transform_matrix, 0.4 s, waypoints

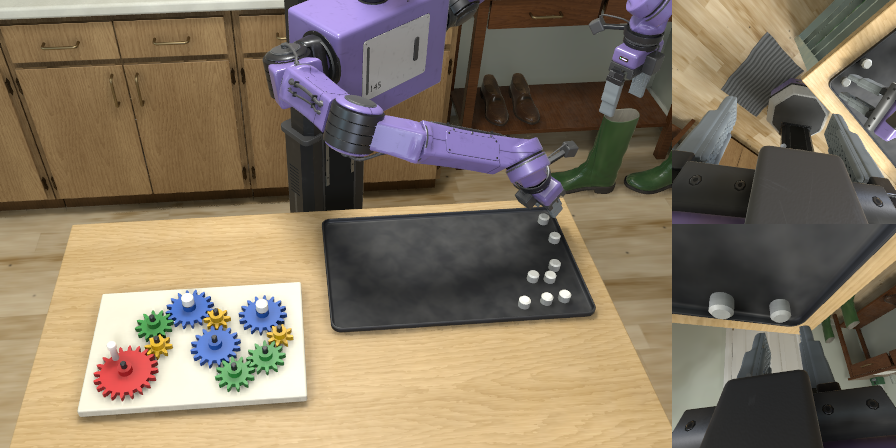R 539 56 923, 4 56 -83, -100 7 0, 33. L 556 211 1125, 0 0 -100, 0 -100 0, 94. Base. Camera 1094 -1007 1912, -55 48 -68, 66 75 -1
right matrix: -0.063 -0.997 0.040 0.539 -0.826 0.075 0.559 0.056 -0.560 0.002 -0.828 0.923; gripper: 0.033
left matrix: 1.000 0.000 0.000 0.556 0.000 -1.000 0.000 0.211 0.000 0.000 -1.000 1.125; gripper: 0.094
base: 0.000 0.000 0.000

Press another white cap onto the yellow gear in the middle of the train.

right matrix: -0.063 -0.997 0.040 0.538 -0.826 0.075 0.559 0.054 -0.560 0.002 -0.828 0.896
